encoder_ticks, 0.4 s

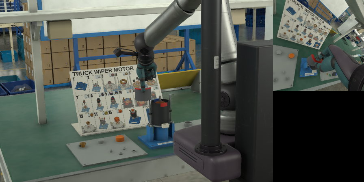R joints -21 15 1 110 -56 37 87, 535 101 240, 7 -4 -100, 91 -41 8, 0, tips 15 36 124, 17 54 126, 6 45 62, -10 42 56, -22 41 51. Torso joints 694. Base. Camera -1074 771 662, 90 -36 -24, -38 -93 -3
1809,2222,2061,3303,1416,2465,3043,0,15,36,124,17,54,126,6,45,62,-10,42,56,-22,41,51,694,0,0,2048

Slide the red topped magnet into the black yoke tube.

2078,2147,2131,3364,1705,2227,2457,0,18,53,118,19,38,119,6,45,62,-11,43,55,-22,41,51,694,0,0,2048
